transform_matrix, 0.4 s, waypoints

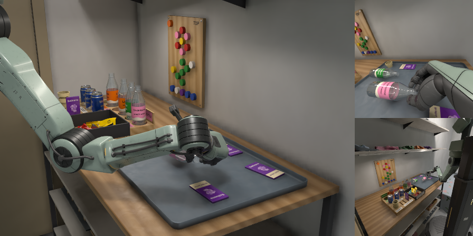R 646 59 68, -41 57 -71, 81 58 0, 19, tips 19 36 149, 31 74 150, 8 75 149, -13 50 69. Base. Camera 684 -979 523, -9 95 -31, 100 9 0
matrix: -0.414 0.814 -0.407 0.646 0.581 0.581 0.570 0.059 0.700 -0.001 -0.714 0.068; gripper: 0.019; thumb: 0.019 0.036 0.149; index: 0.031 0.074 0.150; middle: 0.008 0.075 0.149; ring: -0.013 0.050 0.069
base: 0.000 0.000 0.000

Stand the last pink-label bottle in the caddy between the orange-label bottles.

matrix: -0.506 0.796 -0.332 0.630 0.598 0.601 0.530 0.114 0.622 0.070 -0.780 0.126; gripper: 0.004; thumb: 0.020 0.045 0.147; index: 0.030 0.071 0.149; middle: 0.008 0.072 0.148; ring: -0.013 0.052 0.068
